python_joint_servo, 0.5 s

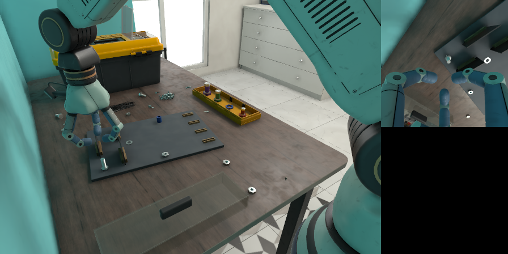R joints 0 24 91 0 54 110, 513 -2 114, 0 0 -100, -35 -94 0, 28, tips 0 -22 133, 19 11 132, -19 11 132. Torso joints 161. Base. Camera 115 357 453, 34 -78 -53, -92 -39 -1
arm.servo_j([0.003, 0.423, 1.584, -0.002, 0.940, 1.927])
arm.gripper.move(0.028)
arm.move_thumb(0.000, -0.022, 0.133)
arm.move_index(0.019, 0.011, 0.132)
arm.move_middle(-0.019, 0.011, 0.132)
torso.move(0.161)
base.move(0.000, 0.000, 0.000)

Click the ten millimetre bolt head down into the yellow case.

arm.servo_j([0.004, 0.426, 1.580, -0.002, 0.941, 1.926])
arm.gripper.move(0.029)
arm.move_thumb(0.000, -0.023, 0.133)
arm.move_index(0.020, 0.011, 0.133)
arm.move_middle(-0.019, 0.011, 0.133)
base.move(0.022, -0.002, -0.002)
